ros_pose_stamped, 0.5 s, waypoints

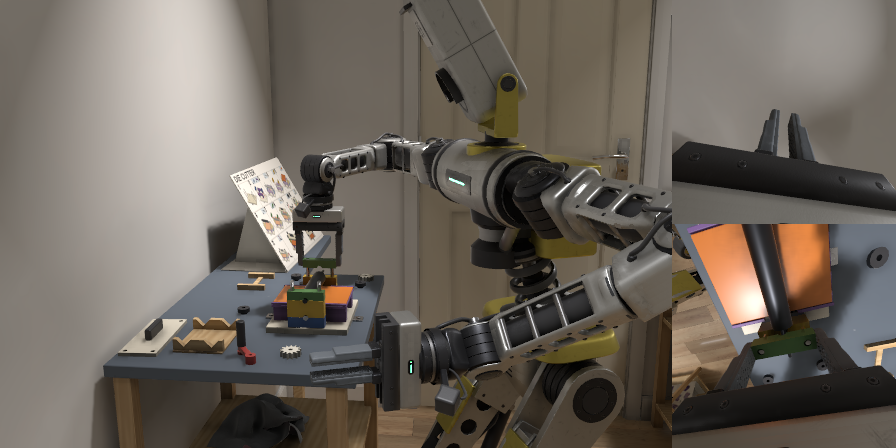R 308 -335 110, 0 -1 -100, 94 -34 0, 75. L 428 369 169, 100 0 0, 0 0 100, 13. Base. Camera 548 1114 511, -18 -96 -21, -98 19 -2
right_pose: {position: {x: 0.3084, y: -0.3349, z: 0.1097}, orientation: {x: 0.818, y: 0.575, z: -0.002, w: 0.004}}
right_gripper: {position: 0.0752}
left_pose: {position: {x: 0.4283, y: 0.3691, z: 0.1694}, orientation: {x: 0.499, y: 0.501, z: 0.501, w: 0.499}}
left_gripper: {position: 0.0131}
base: {forward: 0.0000, left: 0.0000, turn_left: 0.000}

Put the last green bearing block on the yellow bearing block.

right_pose: {position: {x: 0.3093, y: -0.3353, z: 0.0988}, orientation: {x: 0.818, y: 0.576, z: -0.003, w: 0.002}}
right_gripper: {position: 0.0652}
left_pose: {position: {x: 0.4282, y: 0.3693, z: 0.1695}, orientation: {x: 0.499, y: 0.501, z: 0.501, w: 0.499}}
base: {forward: -0.0001, left: 0.0000, turn_left: 0.000}
